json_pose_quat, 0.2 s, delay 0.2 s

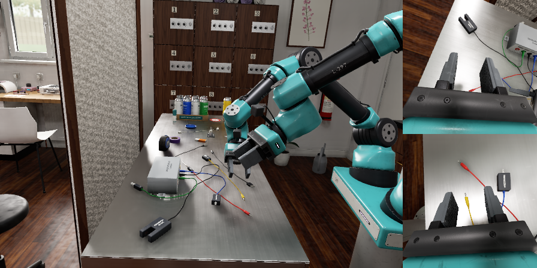R 606 176 85, -10 79 -61, 99 14 2, 46. L 608 346 208, 77 25 -59, 33 -94 2, 40. Camera 639 1025 479, 11 -95 -30, -99 -13 4
{"right": {"position": [0.606, 0.176, 0.085], "rotation": [0.329, -0.586, -0.680, -0.295], "gripper": 0.046}, "left": {"position": [0.608, 0.346, 0.208], "rotation": [0.067, -0.879, -0.152, -0.448], "gripper": 0.040}}

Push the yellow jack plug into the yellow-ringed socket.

{"right": {"position": [0.595, 0.180, 0.068], "rotation": [0.341, -0.554, -0.709, -0.271]}}
